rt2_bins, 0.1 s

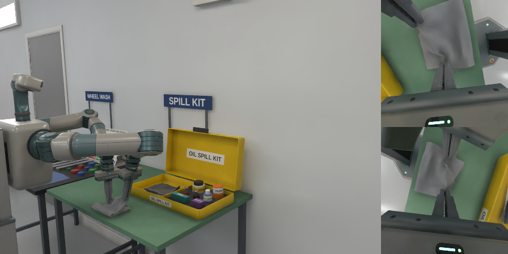R 435 -242 73, -9 25 -96, 99 14 -6, 4. L 416 -116 33, -2 -3 -100, -99 17 1, 2. Base. Camera -503 -1559 697, 73 66 -16, 67 -74 -1

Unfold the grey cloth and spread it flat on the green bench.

0 128 128 128 128 128 128 255 128 127 125 128 128 127 255 128 128 128
